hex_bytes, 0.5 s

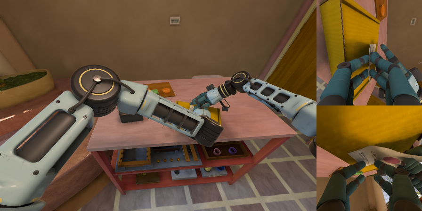R 190 408 474, -66 72 22, -49 -19 -85, 17, tips 18 -15 130, 19 18 131, -19 18 131, -19 -18 131. L 185 403 398, 20 53 82, 12 -85 51, 0, tips 18 6 130, 19 -5 130, -19 -5 130, -19 7 130. Base. Head 10 41. Camera 511, 0 66 75, 100 0 0

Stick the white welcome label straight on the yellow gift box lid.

800800800800800800C3380C7D6815800800800800800800800800800800800800800800800FA98008C183A80072A85B8007288508008E7853800800800800800
